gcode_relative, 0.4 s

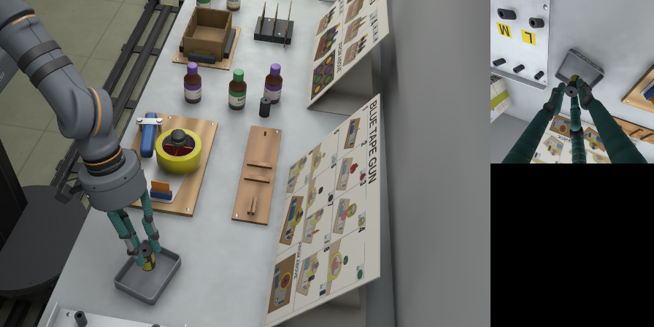R 601 -386 92, 28 -18 -94, -79 51 -33, 28. Camera 816 -859 899, -6 67 -74, 99 15 6

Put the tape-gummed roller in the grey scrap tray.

G91 G1 X-0.2 Y0.4 Z-30.2 A0.8 B2.3 C0.0 S1.3
